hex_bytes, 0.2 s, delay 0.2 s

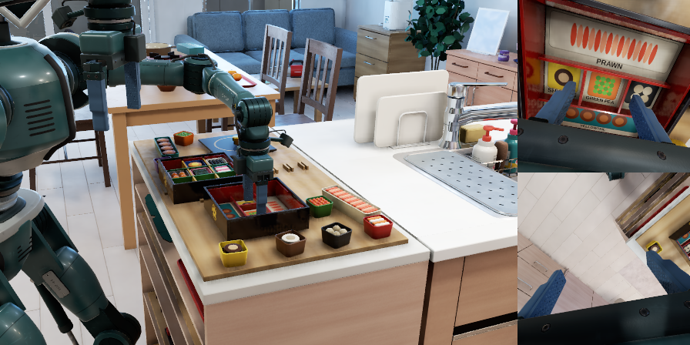R -209 231 836, 0 100 0, 18 0 98, 110. L -7 536 1179, 0 100 -1, 35 -1 -94, 74. Base. Camera 590, 0 37 93, 100 0 0

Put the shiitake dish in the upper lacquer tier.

8008008008008008000006F89A577480980284F729800800800
